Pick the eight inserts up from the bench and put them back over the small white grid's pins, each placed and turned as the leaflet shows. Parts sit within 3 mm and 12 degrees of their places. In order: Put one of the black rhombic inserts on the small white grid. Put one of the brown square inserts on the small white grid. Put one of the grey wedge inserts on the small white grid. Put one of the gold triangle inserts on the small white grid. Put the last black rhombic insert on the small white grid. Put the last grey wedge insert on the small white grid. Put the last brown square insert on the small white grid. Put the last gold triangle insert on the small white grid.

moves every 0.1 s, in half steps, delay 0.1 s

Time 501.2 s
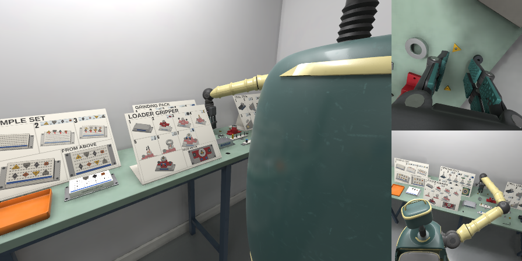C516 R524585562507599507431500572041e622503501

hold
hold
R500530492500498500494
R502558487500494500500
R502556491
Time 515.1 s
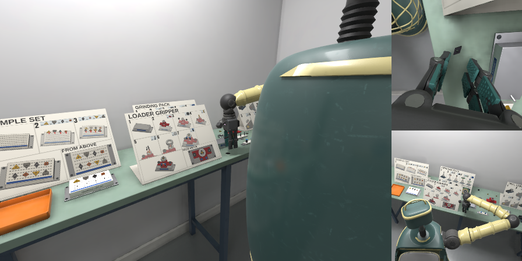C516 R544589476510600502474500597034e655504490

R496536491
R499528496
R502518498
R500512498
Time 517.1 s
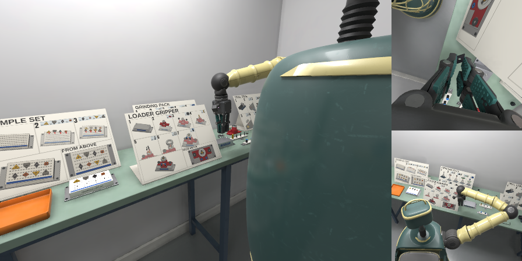C516 R529562465509599508433500574012e641484489

R408490436498464502500
R408494434498464502500
R406496432498462500500
R404498435500462500500
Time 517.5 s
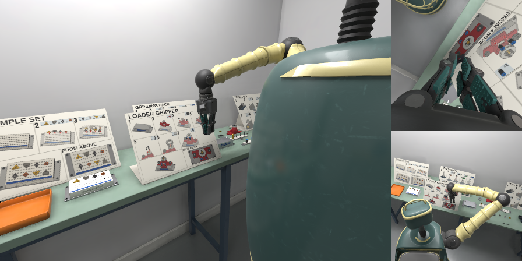C516 R510560452507599511416500554012e615469489

R406498434500464502500
R408498434498464502500
R408498434498464502500
R406500434500464502500
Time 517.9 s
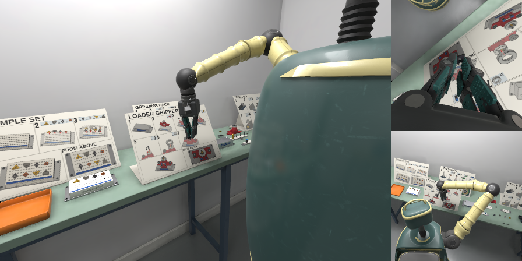C516 R487559436504599513403501526012e582460484

R406500434500462502500
R406500434500462502500
R406500436500464502500
R406500436500464502500
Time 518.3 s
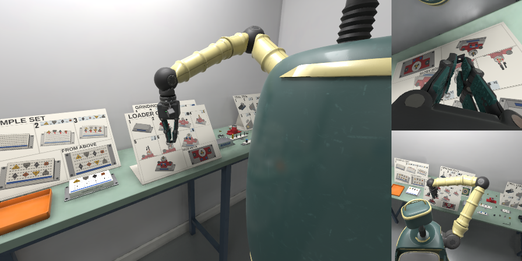C516 R469559424501599514400501502012e564459479

R406502434498462502500
R406502434498462502500
R406500434500464502500
R406500434500464502500
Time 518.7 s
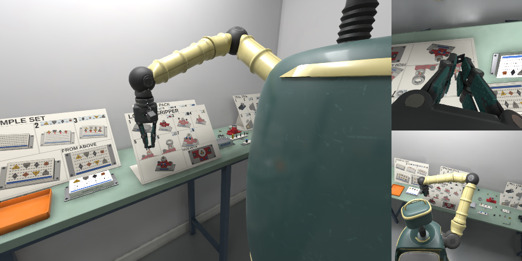C516 R449559411497599514403501474012e544461471

R406500434501462504500
R406502436501462504500
R408502436501464504500
R408500434500464502500
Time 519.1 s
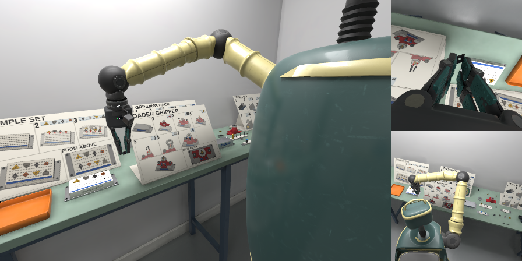C516 R427559395492599513416501446012e520467459

R406500434500464502500
R404502437501464504500
R403506441501462504500
R405510451501462504500
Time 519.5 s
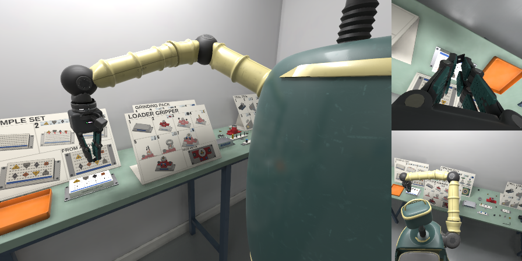C516 R406559382489599511434501425012e504475448

R415530490499464504500
R426552530499466504500
R442570558499478504500
R455578562500490502500
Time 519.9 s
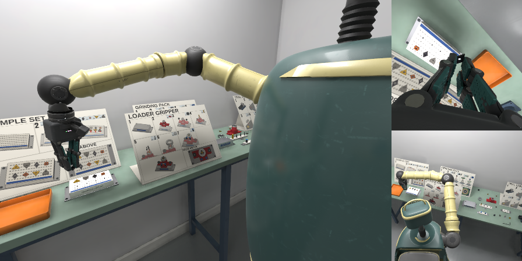C516 R390569385486599507452500412012e496488446

R465578549
R474570535
R486554523
R494538511
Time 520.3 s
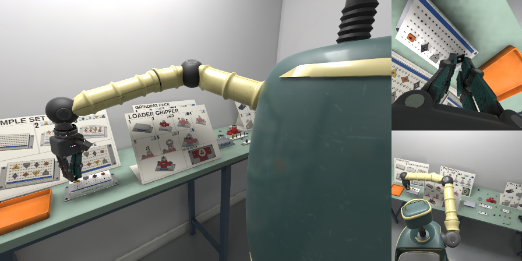C516 R385583393486599508454500411012e493496448

R499520504
hold
hold
hold
R500504498500502500500
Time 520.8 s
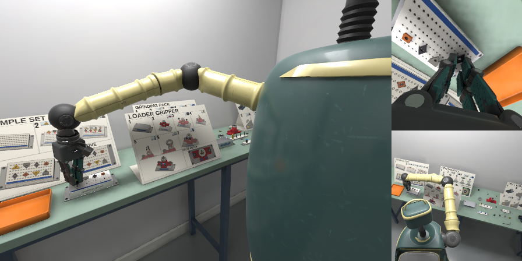C516 R384586394485599508454500411012e493499448

R500510498500504500500
R500510498
R500508500
R500508500
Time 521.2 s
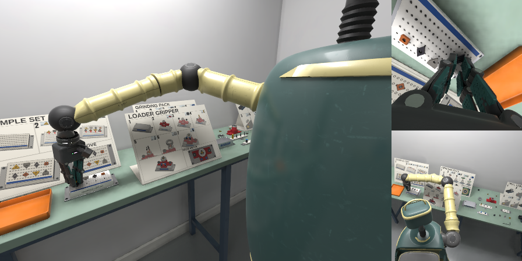C516 R384588394485599508452500412012e492500448

R500508498
hold
hold
R500502500500500500510
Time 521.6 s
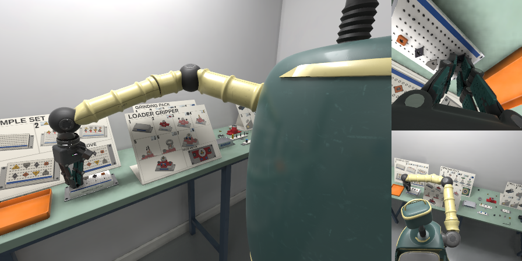C516 R384589394485599508452500412012e492501448

R500502500500500500505
hold
hold
R500498500
